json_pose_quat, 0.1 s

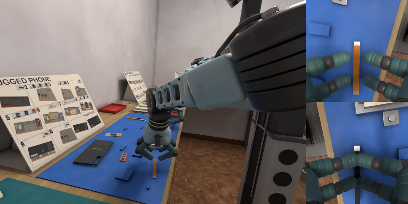R 303 -164 18, 5 29 -96, 99 -16 0, 0, tips 19 -4 108, 19 5 108, -19 7 109, -19 -7 109. L 322 203 30, 6 -30 -95, -98 -20 0, 15, tips 19 15 109, 19 -15 109, -19 -16 109, -19 16 109. Base. Camera 238 708 326, 20 -96 -21, -97 -21 6
{"right": {"position": [0.303, -0.164, 0.018], "rotation": [0.095, -0.752, -0.642, -0.113], "gripper": 0.000, "thumb": [0.019, -0.004, 0.108], "index": [0.019, 0.005, 0.108], "middle": [-0.019, 0.007, 0.109], "ring": [-0.019, -0.007, 0.109]}, "left": {"position": [0.322, 0.203, 0.030], "rotation": [0.096, 0.764, -0.627, 0.119], "gripper": 0.015, "thumb": [0.019, 0.015, 0.109], "index": [0.019, -0.015, 0.109], "middle": [-0.019, -0.016, 0.109], "ring": [-0.019, 0.016, 0.109]}, "base": [0.000, 0.000, 0.000]}

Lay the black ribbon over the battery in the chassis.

{"right": {"position": [0.303, -0.164, 0.026], "rotation": [0.096, -0.752, -0.642, -0.112], "thumb": [0.019, 0.008, 0.098], "index": [0.019, -0.013, 0.091], "middle": [-0.019, -0.011, 0.091], "ring": [-0.019, 0.011, 0.091]}, "left": {"thumb": [0.019, 0.016, 0.109], "index": [0.019, -0.016, 0.109], "ring": [-0.019, 0.016, 0.108]}}
